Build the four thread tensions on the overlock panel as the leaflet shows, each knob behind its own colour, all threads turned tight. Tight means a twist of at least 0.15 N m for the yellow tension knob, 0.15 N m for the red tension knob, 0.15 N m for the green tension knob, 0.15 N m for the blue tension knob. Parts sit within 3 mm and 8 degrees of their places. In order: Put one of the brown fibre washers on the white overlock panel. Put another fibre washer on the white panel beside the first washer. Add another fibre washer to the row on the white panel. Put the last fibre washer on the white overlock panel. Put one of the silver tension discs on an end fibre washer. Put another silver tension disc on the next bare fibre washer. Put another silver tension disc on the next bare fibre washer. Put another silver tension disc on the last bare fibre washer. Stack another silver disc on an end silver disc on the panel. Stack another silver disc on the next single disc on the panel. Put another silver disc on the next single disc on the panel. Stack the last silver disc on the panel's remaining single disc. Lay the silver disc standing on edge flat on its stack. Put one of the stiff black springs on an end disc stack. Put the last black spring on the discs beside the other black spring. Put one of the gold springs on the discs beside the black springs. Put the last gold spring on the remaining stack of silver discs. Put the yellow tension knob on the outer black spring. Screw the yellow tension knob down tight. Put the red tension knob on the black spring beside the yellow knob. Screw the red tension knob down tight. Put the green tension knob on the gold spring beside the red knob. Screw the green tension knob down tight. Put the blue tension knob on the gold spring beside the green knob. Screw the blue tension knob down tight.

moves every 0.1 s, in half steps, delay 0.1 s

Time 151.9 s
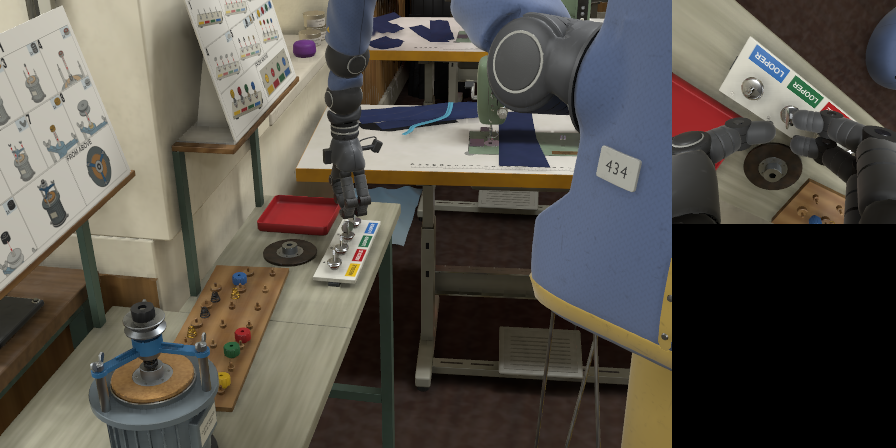C526 R496716700500600499536499407015t500480658i515518660m485518660e512524664

Ri500501500
Ri500500499
R501498499
hold
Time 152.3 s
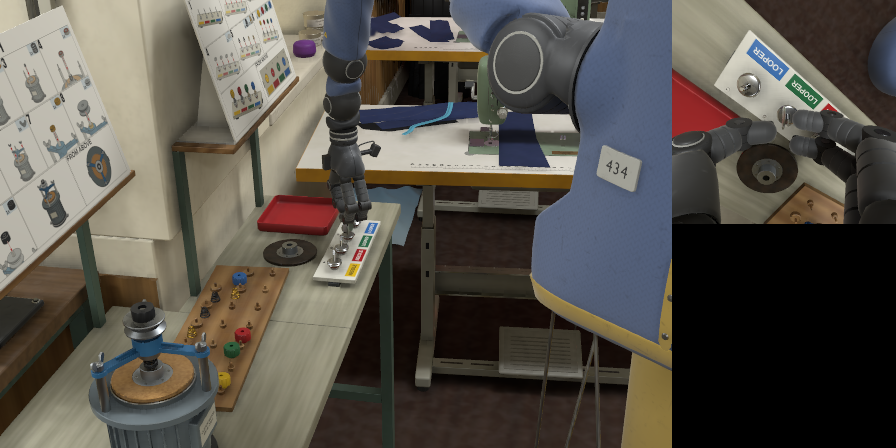C526 R495718698500600500539500408014t500481658i515518660m485517660e511525664

hold
hold
R503498500
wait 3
R500506500
